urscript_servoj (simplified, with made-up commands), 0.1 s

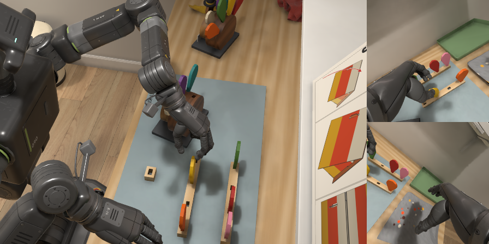R joints 122 65 -72 110 -94 97 -136, 464 -303 292, 0 0 -100, 100 0 0, 96, tips 15 -12 123, 21 106 124, 4 106 125, -13 107 122, -28 104 102. L joints 121 23 -91 96 81 -71 77, 542 -25 219, -4 -24 -97, -100 9 2, 30, tips 15 -25 124, 23 -69 125, 6 -69 125, -10 -40 66, -21 -39 60. Torso joints 185. Base. Camera 634 -600 1073, -12 61 -78, 98 19 0
right: servoj([2.1310, 1.1340, -1.2573, 1.9279, -1.6351, 1.6926, -2.3678])
right: rq_move(0)
right: set_thumb([0.015, -0.012, 0.123])
right: set_index([0.021, 0.106, 0.124])
right: set_middle([0.004, 0.106, 0.125])
right: set_ring([-0.013, 0.107, 0.122])
right: set_little([-0.028, 0.104, 0.102])
left: servoj([2.1191, 0.3952, -1.5950, 1.6699, 1.4137, -1.2354, 1.3453])
left: rq_move(176)
left: set_thumb([0.015, -0.025, 0.124])
left: set_index([0.023, -0.069, 0.125])
left: set_middle([0.006, -0.069, 0.125])
left: set_ring([-0.010, -0.040, 0.066])
left: set_little([-0.021, -0.039, 0.060])
set_torso([0.185])
set_base([0.000, 0.000, 0.0000])

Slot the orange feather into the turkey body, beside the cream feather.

right: servoj([2.1342, 1.1331, -1.2555, 1.9273, -1.6331, 1.6952, -2.3672])
left: servoj([2.1158, 0.2209, -1.6431, 1.5788, 1.3578, -1.2442, 1.4624])
left: set_thumb([0.015, -0.024, 0.125])
left: set_middle([0.006, -0.070, 0.125])
left: set_ring([-0.010, -0.040, 0.067])
